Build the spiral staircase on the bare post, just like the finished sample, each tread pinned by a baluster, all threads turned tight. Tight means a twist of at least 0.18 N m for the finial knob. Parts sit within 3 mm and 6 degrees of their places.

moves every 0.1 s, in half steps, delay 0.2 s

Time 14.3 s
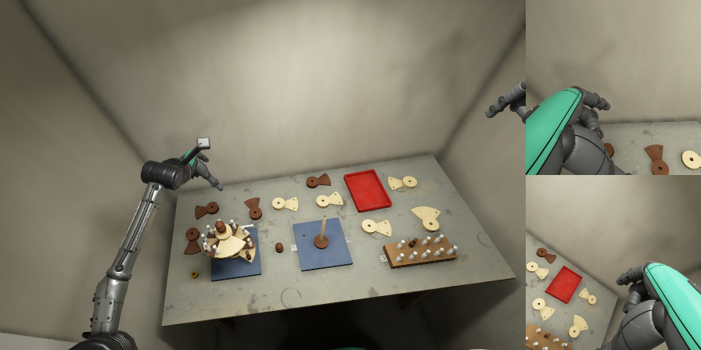C552 R591583325500600500489500599072t515488623i515605624m506544577r490539570l478539563e637603274 L445640363538591519545500411072t515512623i515395624m506457574r490460566l478461560e421617251

Rr500500498l500500499
Rr500500499
hold
R496500502500500504500
R487502505499502510500
R481504508500502516500
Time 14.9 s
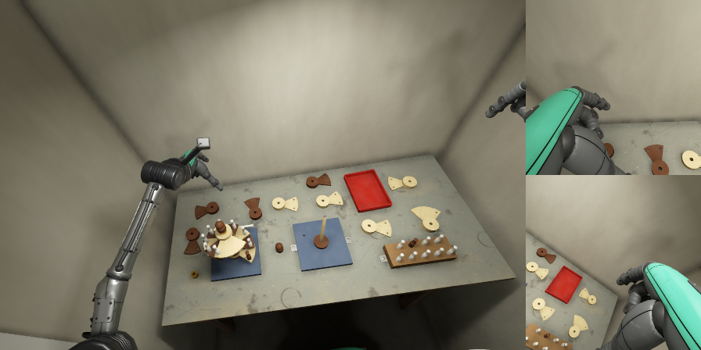C552 R591583325500600500489500599072t515488623i515605624m506543575r490540566l479539560e637603274 L445640363538591519545500411072t515512623i515395624m506457574r490460566l478461560e421617251

R473504511500502520500
R467504511499504526500
R461504512496506534500e506510503
R454502513494506540500e508512501
R450500513491506545500e508514503
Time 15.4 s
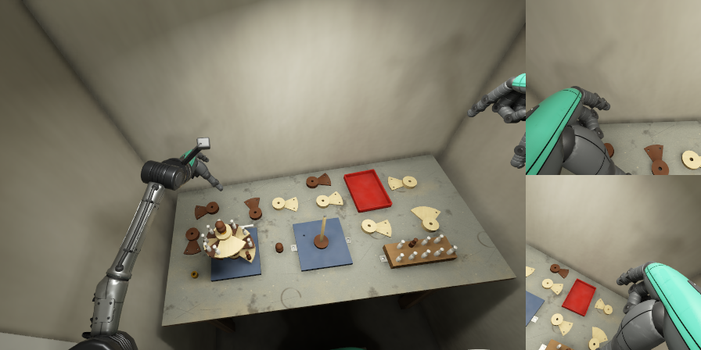C552 R584584328481598500492499600072t515488623i515605624m506543575r490540566l479539560e638605275 L445640363538591519545500411072t515512623i515395624m506457574r490460566l478461560e421617251

R445496510488508551500
R441492508484510557500
R441486506477510564500
R441478504470512569500e512526505
R445470502462512572500e512524501
